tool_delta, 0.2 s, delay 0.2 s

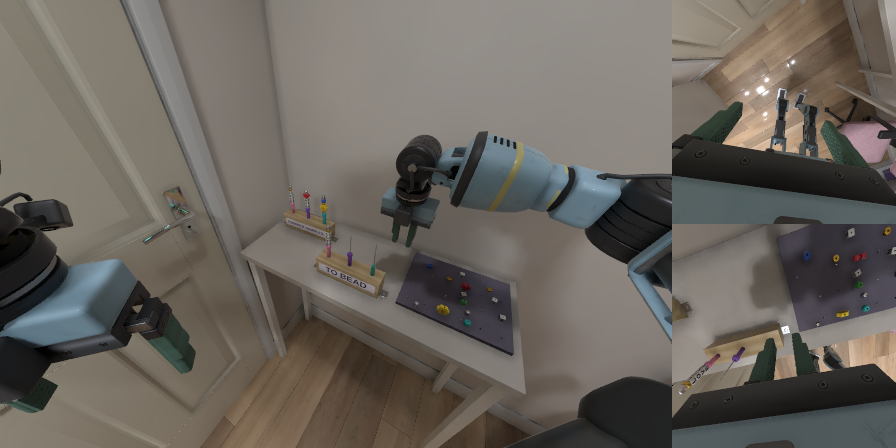R 163 358 421, 4 100 6, 84 0 -54, 23. L -211 241 85, 0 100 0, 97 0 26, 110. Base. Camera 1339, 0 60 80, 100 0 0

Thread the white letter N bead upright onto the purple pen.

R526587542499497508500 L500500500500500500500
